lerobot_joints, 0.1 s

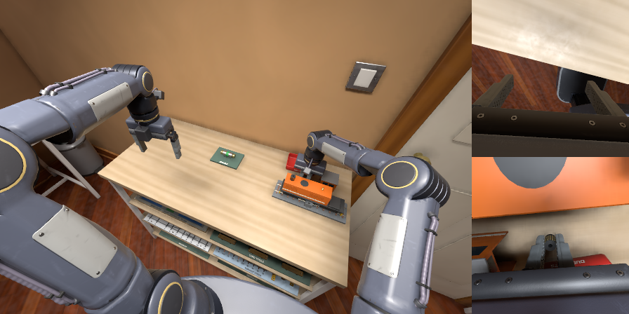R joints 2 62 17 61 -39 66 37, 617 -140 15, 0 0 -100, 19 98 0, 16. L joints 8 7 0 89 -20 82 -6, 409 354 264, 0 0 -100, 0 -100 0, 110. Torso joints 448. Base. Camera 51 21 683, 67 17 -72, 25 -97 0
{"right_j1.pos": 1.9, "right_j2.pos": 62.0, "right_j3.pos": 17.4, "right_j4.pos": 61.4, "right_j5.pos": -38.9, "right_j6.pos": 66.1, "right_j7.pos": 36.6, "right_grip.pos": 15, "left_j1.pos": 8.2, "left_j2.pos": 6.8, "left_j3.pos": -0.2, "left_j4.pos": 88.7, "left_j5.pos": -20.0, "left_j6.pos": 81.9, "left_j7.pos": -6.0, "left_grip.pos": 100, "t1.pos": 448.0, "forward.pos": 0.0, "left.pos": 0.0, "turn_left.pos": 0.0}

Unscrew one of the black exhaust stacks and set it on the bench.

{"right_j1.pos": 2.0, "right_j2.pos": 62.0, "right_j3.pos": 17.4, "right_j4.pos": 61.4, "right_j5.pos": -38.9, "right_j6.pos": 66.2, "right_j7.pos": 36.4, "right_grip.pos": 26, "left_j1.pos": 8.2, "left_j2.pos": 6.8, "left_j3.pos": -0.2, "left_j4.pos": 88.7, "left_j5.pos": -20.0, "left_j6.pos": 81.9, "left_j7.pos": -6.0, "left_grip.pos": 100, "t1.pos": 448.0, "forward.pos": 0.0, "left.pos": 0.0, "turn_left.pos": 0.0}
